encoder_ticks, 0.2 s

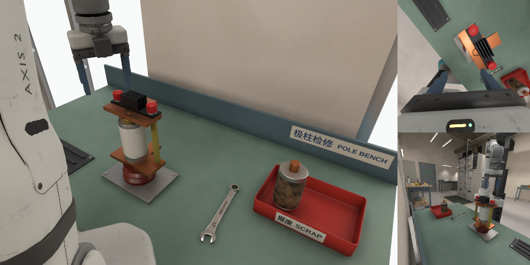R joints -81 15 105 0 60 -19, 137 474 336, 0 0 -100, 98 18 0, 80. Torso joints 526. Base. Camera 162 -135 594, 25 79 -56, 95 -30 0
1128,2222,3241,2045,2730,1827,80,526,0,0,2048

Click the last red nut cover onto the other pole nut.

1128,2215,3248,2045,2733,1826,80,526,0,0,2048
